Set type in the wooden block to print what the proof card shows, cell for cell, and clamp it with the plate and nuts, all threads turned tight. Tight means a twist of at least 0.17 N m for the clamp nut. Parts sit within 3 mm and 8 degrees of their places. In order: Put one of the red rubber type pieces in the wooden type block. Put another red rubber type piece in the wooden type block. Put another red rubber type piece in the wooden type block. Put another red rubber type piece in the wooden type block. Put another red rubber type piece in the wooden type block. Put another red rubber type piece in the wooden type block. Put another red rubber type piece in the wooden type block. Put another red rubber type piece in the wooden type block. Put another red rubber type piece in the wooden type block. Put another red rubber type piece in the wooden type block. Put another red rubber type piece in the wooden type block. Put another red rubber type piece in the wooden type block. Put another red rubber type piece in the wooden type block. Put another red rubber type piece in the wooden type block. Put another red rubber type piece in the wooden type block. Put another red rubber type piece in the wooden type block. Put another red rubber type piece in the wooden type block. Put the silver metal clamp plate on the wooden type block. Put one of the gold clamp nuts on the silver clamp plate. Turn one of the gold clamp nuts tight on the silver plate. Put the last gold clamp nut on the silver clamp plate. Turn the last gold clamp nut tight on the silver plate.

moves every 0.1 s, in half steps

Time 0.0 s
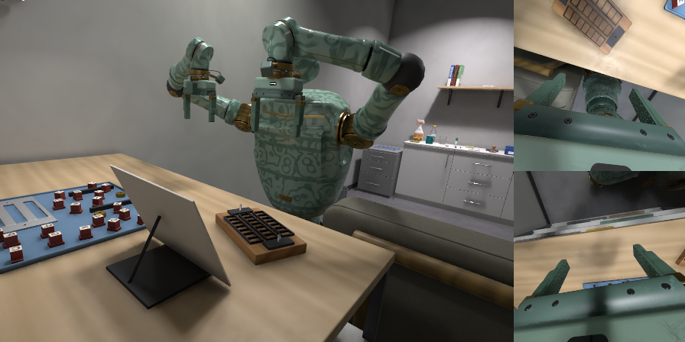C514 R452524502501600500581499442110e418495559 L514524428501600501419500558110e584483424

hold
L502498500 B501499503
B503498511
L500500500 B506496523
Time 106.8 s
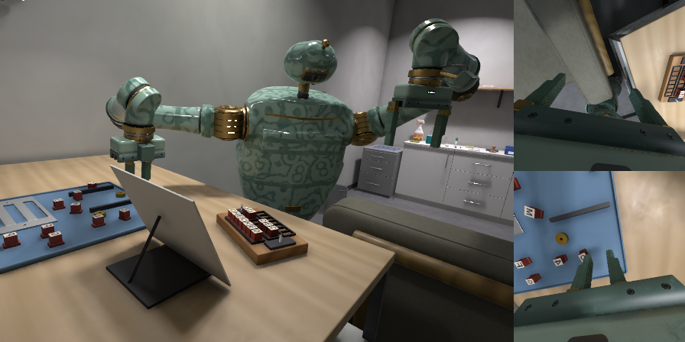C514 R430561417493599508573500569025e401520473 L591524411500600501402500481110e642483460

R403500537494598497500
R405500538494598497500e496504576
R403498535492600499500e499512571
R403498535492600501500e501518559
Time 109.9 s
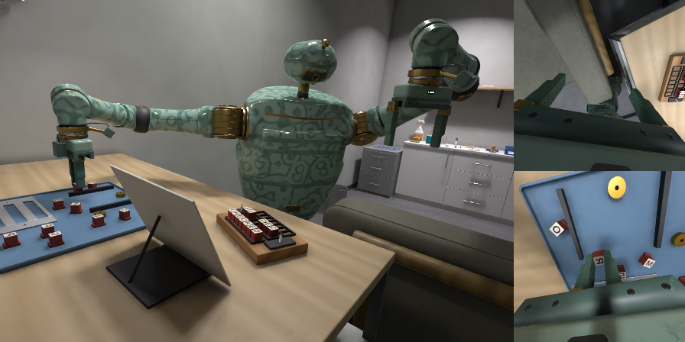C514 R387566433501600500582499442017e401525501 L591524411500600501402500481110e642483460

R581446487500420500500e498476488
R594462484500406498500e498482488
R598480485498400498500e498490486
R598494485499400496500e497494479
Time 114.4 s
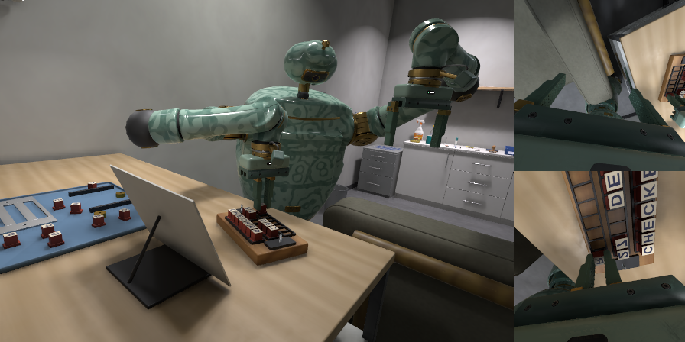C514 R508567414501600501412501452017e437524420 L591524411500600501402500481110e642483460

R500498500508500513500
R500490500512500524500
R500490500509500518500
R500496502503500507500
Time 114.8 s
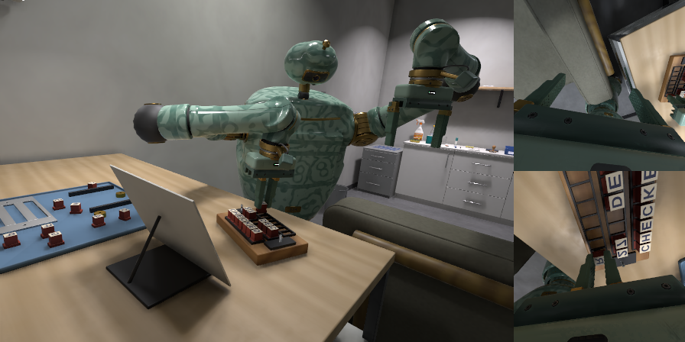C514 R508566414489599508413494452017e443520417 L591524411500600501402500481110e642483460

R500504502
R504506501498500498500
R502508500494500487500
R498510502490500476500
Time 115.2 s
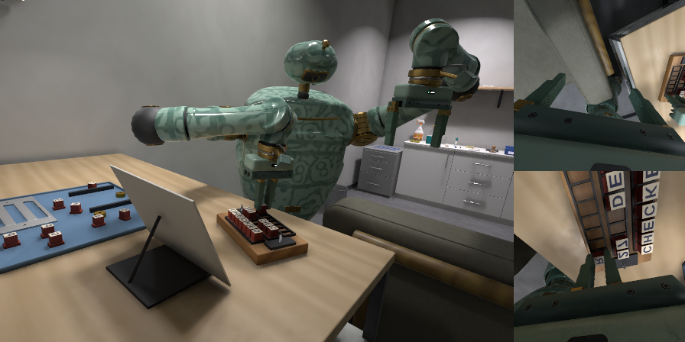C514 R508567414495600505412498452017e441522418 L591524411500600501402500481110e642483460

R498510502491500480500
hold
hold
hold
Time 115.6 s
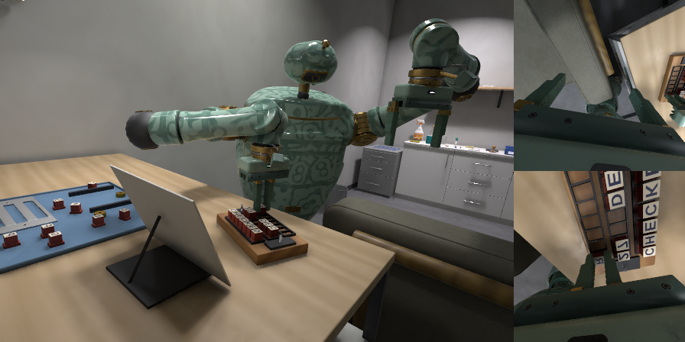C514 R508568414501600502412502452017e437525420 L591524411500600501402500481110e642483460

R500500500500500500510
R500500500500500500508
hold
hold
R500494502
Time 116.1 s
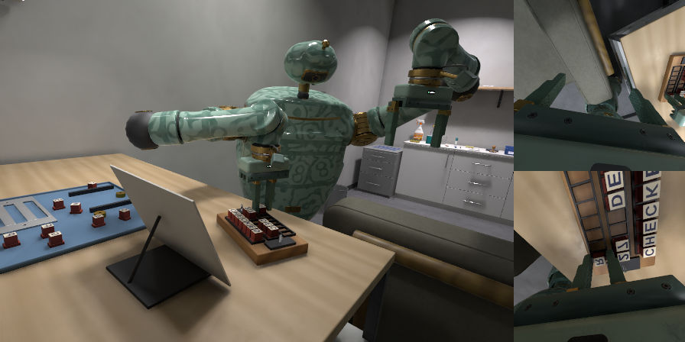C514 R508568414501600502412502452025e437525420 L591524411500600501402500481110e642483460

R498478502
R490464500500504500500
R456464495500516500500
R416476491500532500500
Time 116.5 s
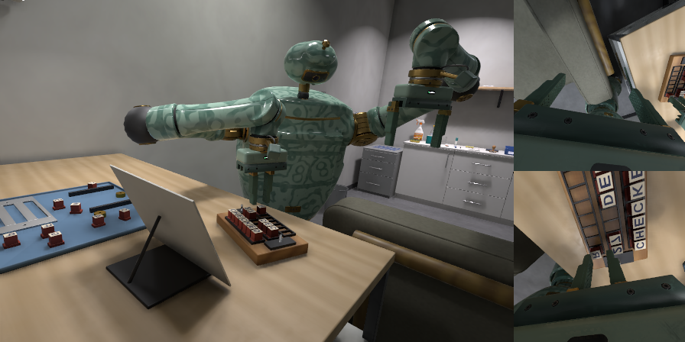C514 R504563413501600502410502456025e434522422 L591524411500600501402500481110e642483460

R386488490500542500500
R376496490500546502500
R374500490500548502500
R372500488500548502500
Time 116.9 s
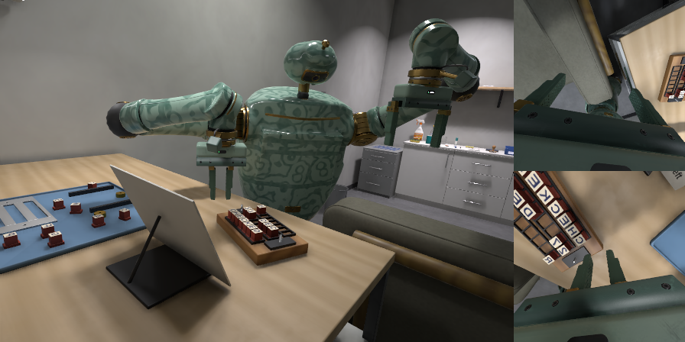C514 R479561411502600501401502487025e415522440 L591524411500600501402500481110e642483460

R372500488500548502500
R372502488500548502500
R372502490500548502500
R374502490501548504500
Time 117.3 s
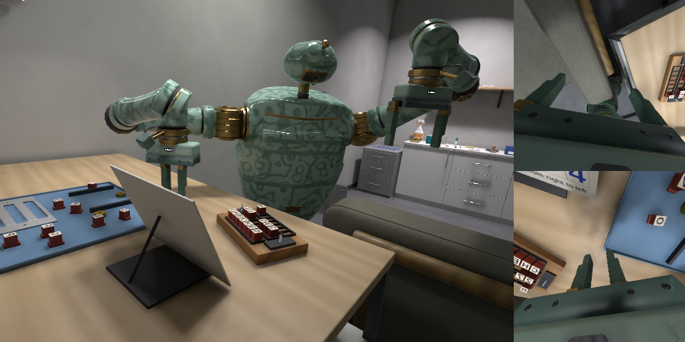C514 R453562409502600501402502522025e405522460 L591524411500600501402500481110e642483460

R378510489501542504500
R388520490500534502500
R416524493500524502500
R444520495500514502500
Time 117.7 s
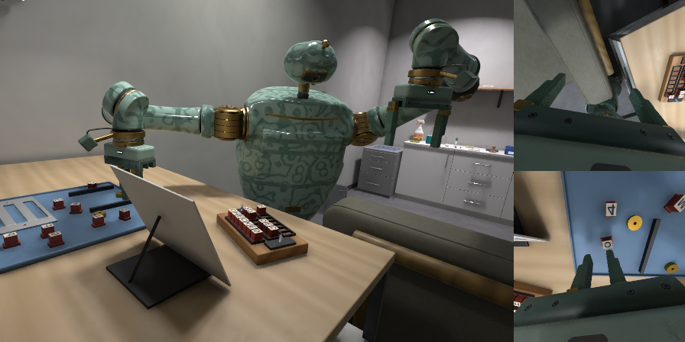C514 R431565407502600501411501546025e402521471 L591524411500600501402500481110e642483460

R474512498
hold
hold
hold
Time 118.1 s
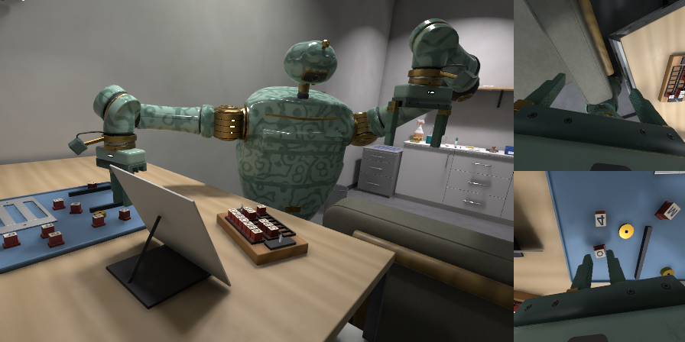C514 R427566407501600501412501548025e401521473 L591524411500600501402500481110e642483460

R500508502
R500518502500498500500
R500526502
R500528502
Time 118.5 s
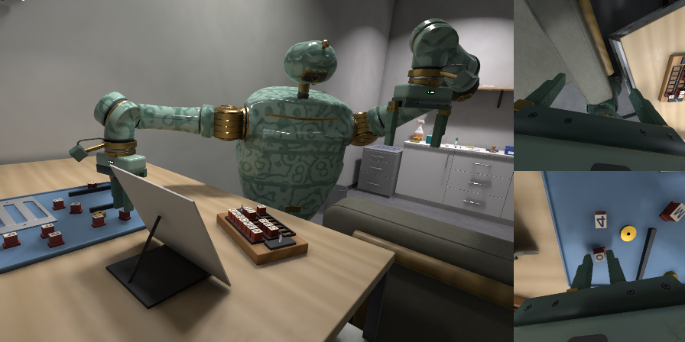C514 R427571407501600501412500547025e401521473 L591524411500600501402500481110e642483460

R500520502
R500508500
R500502500
hold
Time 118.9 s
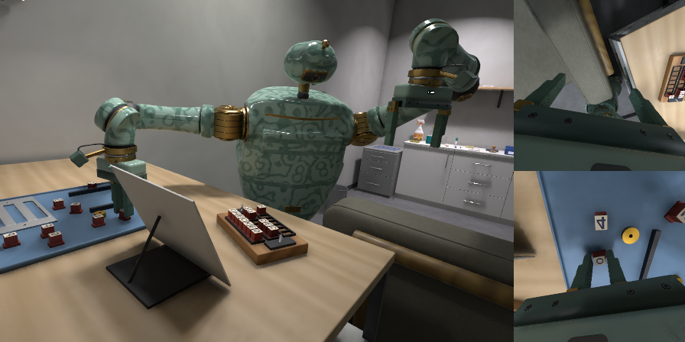C514 R427573407501600501412500547025e401522473 L591524411500600501402500481110e642483460

hold
R500498502500500500488
hold
hold
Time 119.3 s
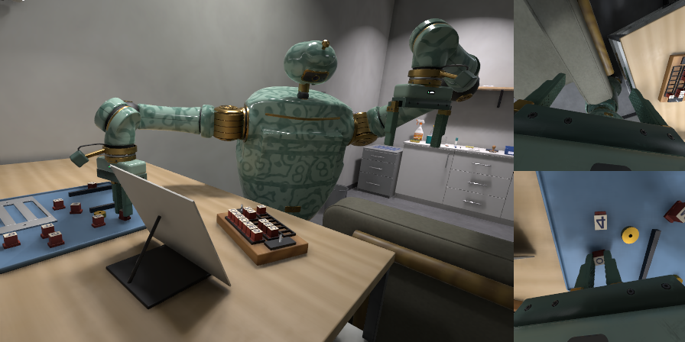C514 R427573407501600501412500547017e401521473 L591524411500600501402500481110e642483460

hold
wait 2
R502476500
R506454501500498500500
R534438501500488500500
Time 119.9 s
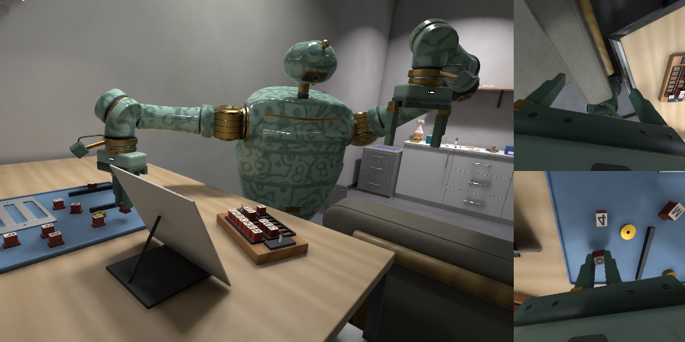C514 R428567407501600501411500546017e401521473 L591524411500600501402500481110e642483460

R570436503500476500500
R605450502502464500500
R623470505504458501500
R633486507508454501500e535498404
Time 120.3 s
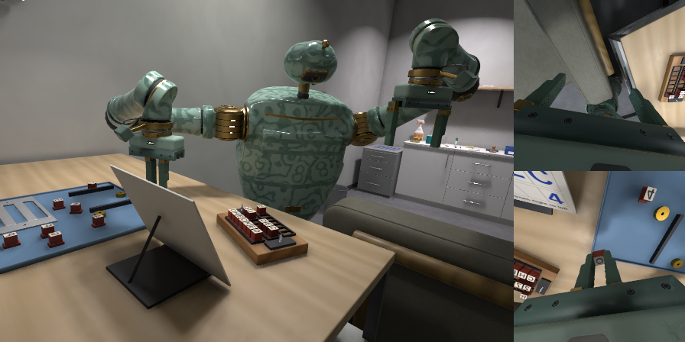C514 R451558408499600502402499521017e404522461 L591524411500600501402500481110e642483460

R635494507508452501500
R635498507508450503500
R637502507506450503500
R637500507506450503500
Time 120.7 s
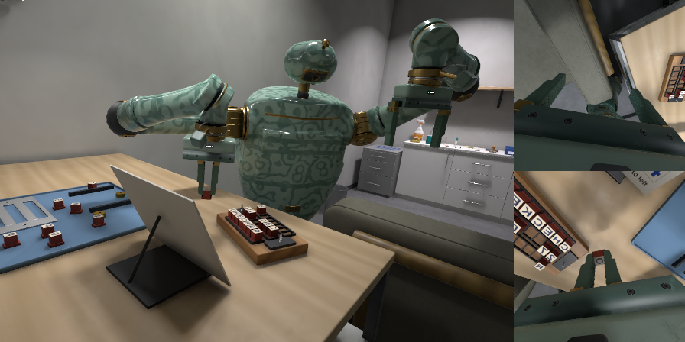C514 R478557409494600506401495485017e417521438 L591524411500600501402500481110e642483460

R635500507506452503500
R633506507505456505500
R623512505504462503500
R594516505502472500500
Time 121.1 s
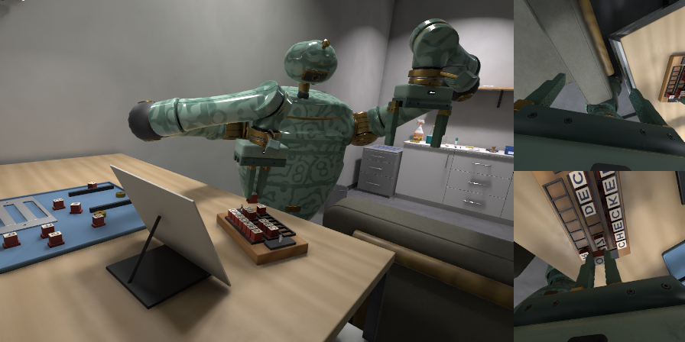C514 R504559409489599507411493456017e439519419 L591524411500600501402500481110e642483460

R564518504500484500500
R532512503
R512504502
R502500500500500498500
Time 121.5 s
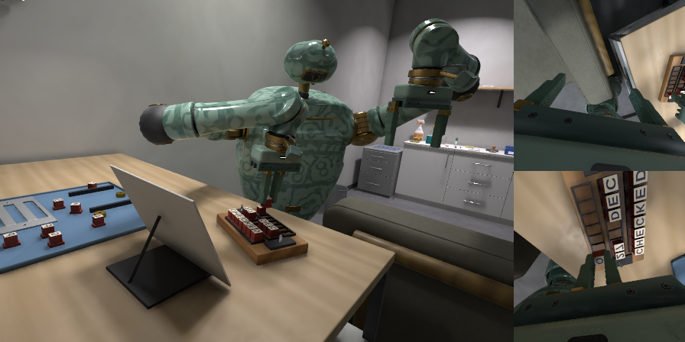C514 R510561409489599507412493452017e447520415 L591524411500600501402500481110e642483460

hold
hold
R498502502
R497506504
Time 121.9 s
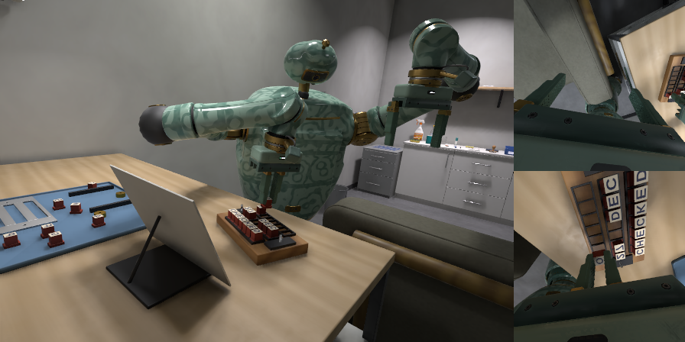C514 R510561409489599507412494452017e447521415 L591524411500600501402500481110e642483460

R497516504
R500526502
R500522500
R500514502
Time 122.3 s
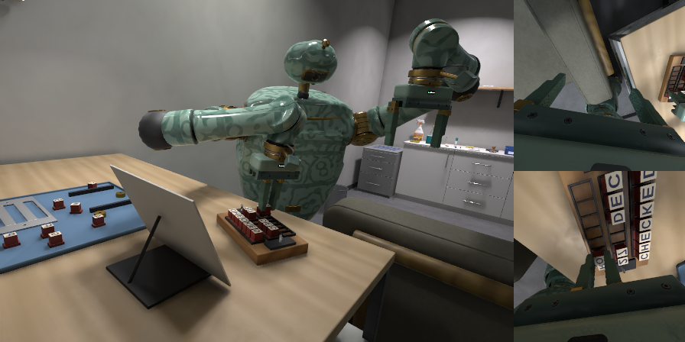C514 R510566410489599507412494452017e447524415 L591524411500600501402500481110e642483460

R502506500
R504504501498500498500
R502508500494500487500
R498512502488500476500
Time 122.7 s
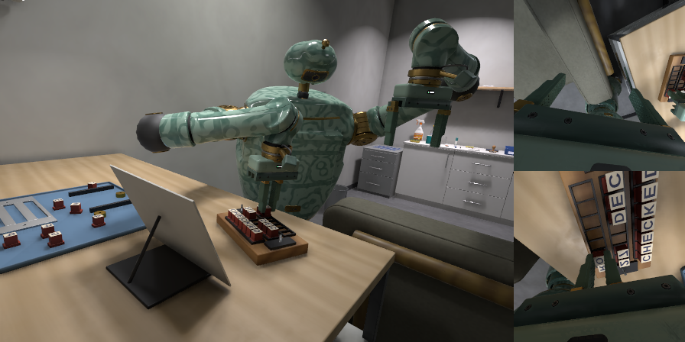C514 R510567410495600504412498452017e445525416 L591524411500600501402500481110e642483460

R498512502491500480500
hold
hold
hold
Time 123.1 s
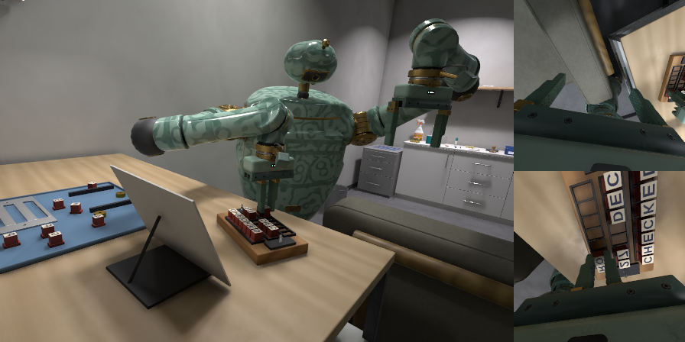C514 R510567410501600501412501452017e441528418 L591524411500600501402500481110e642483460

R500498500508500513500
R500490500514500527500
R502488500513500522500
R500496500
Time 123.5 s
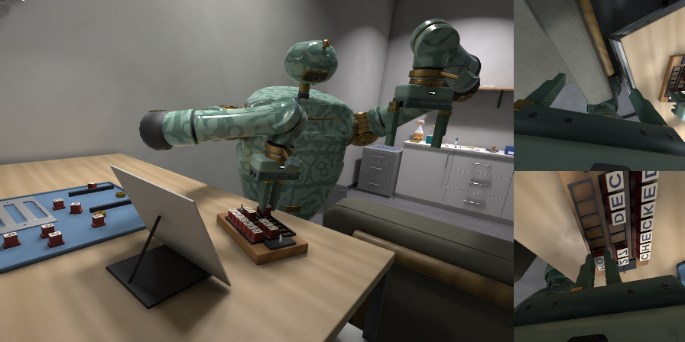C514 R510566410488599509413494452017e447524415 L591524411500600501402500481110e642483460

R500504500
R502506500498500498500
R502508500492500487500
R500510502488500476500
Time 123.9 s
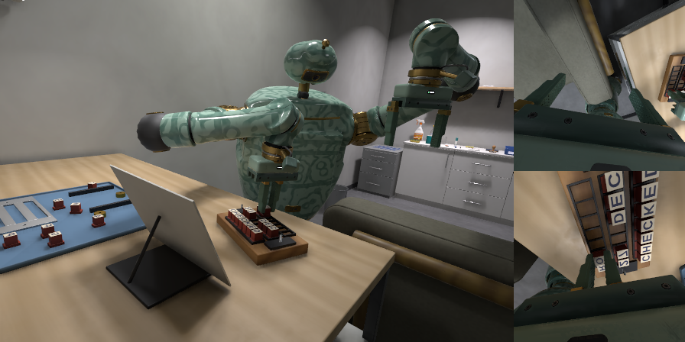C514 R510567410494600505412497452017e445525416 L591524411500600501402500481110e642483460

R498512502491500480500
hold
hold
hold
R502500500500500498510
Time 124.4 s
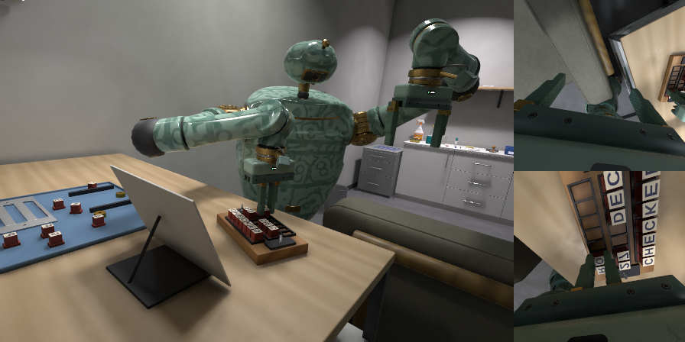C514 R510568410499600503412501452017e441528418 L591524411500600501402500481110e642483460

R502500500500500498508
hold
hold
hold
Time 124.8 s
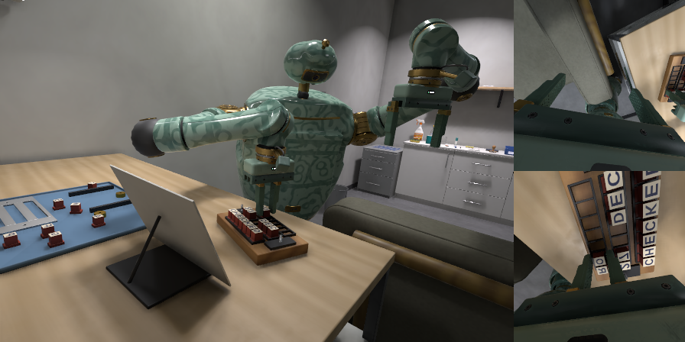C514 R510568410500600503412501452025e441529418 L591524411500600501402500481110e642483460

hold
R498494502
R496476501
R487458504500502500500
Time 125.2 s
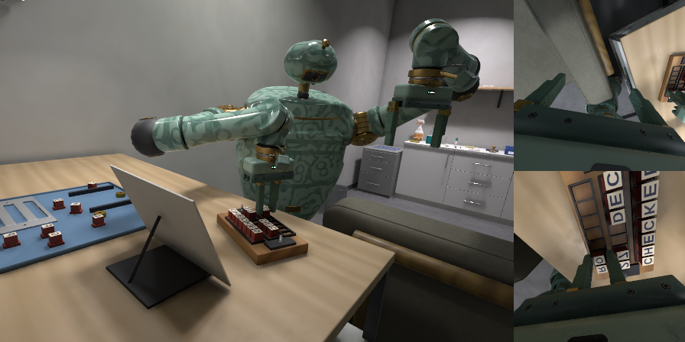C514 R510567410500600503412502452025e441528418 L591524411500600501402500481110e642483460

R449462518498508500500
R406478532498516500500
R378492539500520500500
R369498544502522500500
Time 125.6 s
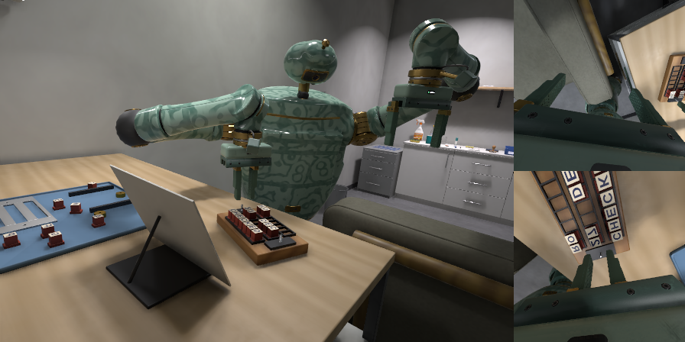C514 R493561415501600502408502461025e425525429 L591524411500600501402500481110e642483460

R367500546500522502500
R367500546500522502500
R366500543502524502500
R366500543502524502500
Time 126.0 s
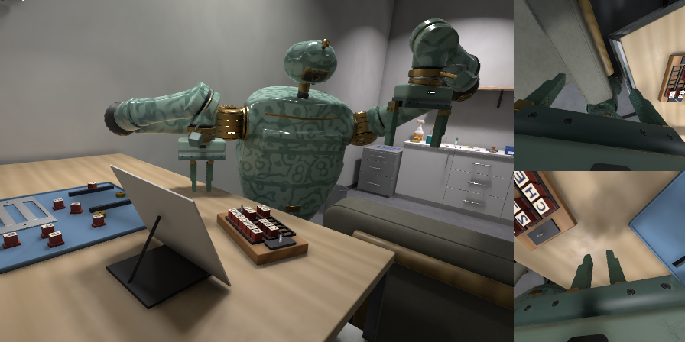C514 R466561425501600502403502477025e405522459 L591524411500600501402500481110e642483460

R365500545500522502500
R365500547500522502500
R367500546500522502500e503476648
R365500545500522502500e516482630
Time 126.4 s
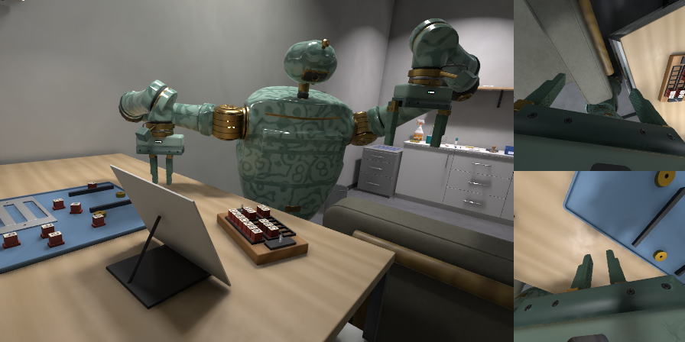C514 R438561434501600501400502493025e401516494 L591524411500600501402500481110e642483460

R365500545502522502500e521484611
R365500547502524502500e526480593
R365500545500524502500e525482573
R367502546500522502500e522486554
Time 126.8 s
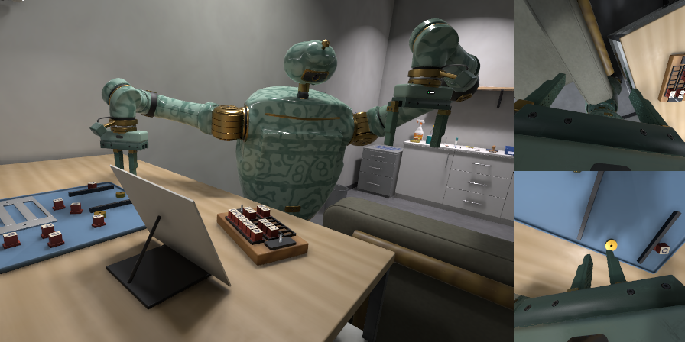C514 R411562443502600501401502510025e406513514 L591524411500600501402500481110e642483460

R369508544502520502500e516490537
R380518542501518504500e511496522
R406524532501512504500e504502511
R438522523500506502500
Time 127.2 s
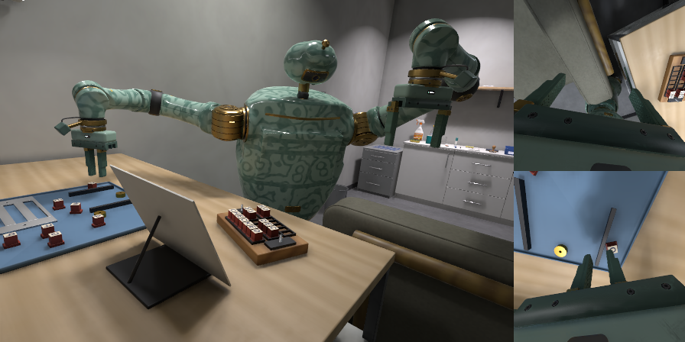C514 R388565452501600501402501522025e408512519 L591524411500600501402500481110e642483460

R468514513
R489506504500502502500
hold
hold
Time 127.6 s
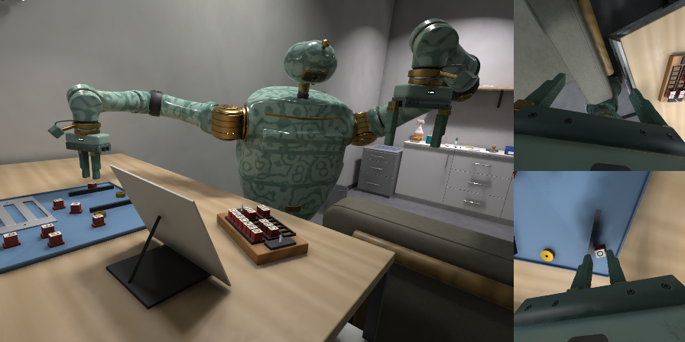C514 R384567453501600500403501524025e408512520 L591524411500600501402500481110e642483460

R500508502500498500500
R500516502
R500524500500498500500
R500526500
